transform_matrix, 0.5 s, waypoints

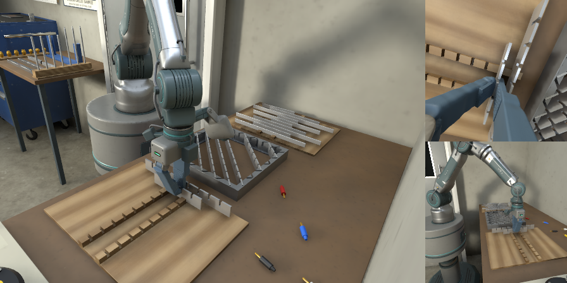R 539 -221 849, -1 0 -100, -9 100 0, 3. Base. Camera 954 -575 1273, -59 66 -47, 72 69 6
matrix: -0.996 -0.089 -0.014 0.539 -0.090 0.996 0.002 -0.221 0.014 0.003 -1.000 0.849; gripper: 0.003
base: 0.000 0.000 0.000

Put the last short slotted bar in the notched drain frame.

matrix: -0.997 -0.081 -0.010 0.539 -0.081 0.997 0.000 -0.216 0.010 0.001 -1.000 0.886; gripper: 0.000
